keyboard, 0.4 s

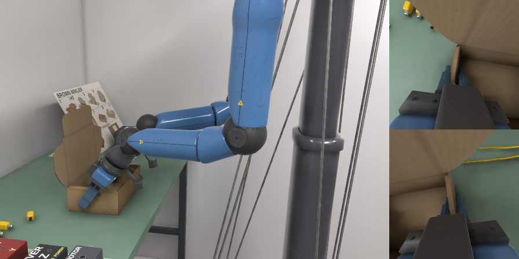R -264 455 1126, -55 83 9, 13 -2 99, 13. L -290 445 915, -58 81 6, 13 3 99, 20. Base. Camera 478, 1 24 97, 100 -3 0

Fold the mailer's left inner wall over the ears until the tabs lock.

R> x9 L> w1 x11
